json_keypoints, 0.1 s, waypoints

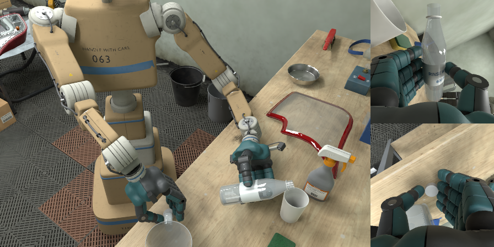R 703 141 44, 15 41 -90, -35 87 34, 29, tips 0 -33 181, 43 23 184, 14 23 184, -14 23 184, -43 23 184. L 705 405 109, 96 -27 2, -13 -42 90, 47, tips 0 41 179, 43 -32 183, 14 -32 183, -14 -32 183, -43 -32 183. Camera 1255 111 928, -72 11 -68, 15 99 0
{"right": {"points": [684.7, 91.1, 151.4, 711.6, 119.2, 35.2, 694.2, 162.3, 52.2], "thumb": [0.0, -32.8, 180.9], "index": [42.7, 22.5, 183.9], "middle": [14.2, 22.5, 183.9], "ring": [-14.2, 22.5, 183.9], "little": [-42.7, 22.5, 183.9]}, "left": {"points": [589.0, 437.7, 107.3, 700.0, 391.1, 139.6, 709.0, 419.3, 79.0], "thumb": [0.0, 41.2, 179.4], "index": [42.7, -32.1, 182.9], "middle": [14.2, -32.1, 182.9], "ring": [-14.2, -32.1, 182.9], "little": [-42.7, -32.1, 182.9]}}

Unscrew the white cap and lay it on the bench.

{"right": {"points": [684.6, 91.0, 153.5, 713.9, 114.4, 35.6, 692.2, 167.1, 56.2], "thumb": [0.0, -40.2, 180.9], "index": [42.7, 31.6, 183.9], "middle": [14.2, 32.6, 183.9], "ring": [-14.2, 32.6, 183.9], "little": [-42.7, 31.6, 183.9]}, "left": {"points": [589.5, 438.2, 106.9, 702.1, 396.4, 132.6, 707.9, 415.3, 83.6], "thumb": [0.0, 16.9, 172.9], "index": [42.7, -22.6, 180.6], "middle": [14.2, -22.6, 180.6], "ring": [-14.2, -22.6, 180.6], "little": [-42.7, -22.6, 180.6]}}
